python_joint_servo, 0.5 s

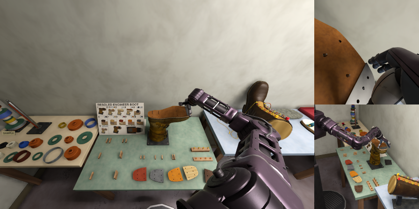R joints 18 70 -16 97 43 -73 43, 465 -478 333, -9 -9 -99, 86 -51 -3, 81, tips 12 -19 99, 17 94 102, 3 93 103, -10 91 101, -24 87 86. Torso joints 770. Base. Camera 124 -46 821, 66 -38 -65, -50 -87 0
arm.servo_j([0.306, 1.224, -0.277, 1.692, 0.745, -1.275, 0.752])
arm.gripper.move(0.081)
arm.move_thumb(0.012, -0.019, 0.099)
arm.move_index(0.017, 0.094, 0.102)
arm.move_middle(0.003, 0.093, 0.103)
arm.move_ring(-0.010, 0.091, 0.101)
arm.move_little(-0.024, 0.087, 0.086)
torso.move(0.770)
base.move(0.000, 0.000, 0.000)

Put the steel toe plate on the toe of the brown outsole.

arm.servo_j([0.318, 1.243, -0.284, 1.702, 0.763, -1.284, 0.757])
arm.move_thumb(0.014, -0.017, 0.100)
arm.move_index(0.017, 0.096, 0.100)
arm.move_middle(0.003, 0.095, 0.102)
arm.move_ring(-0.010, 0.095, 0.099)
arm.move_little(-0.024, 0.093, 0.082)
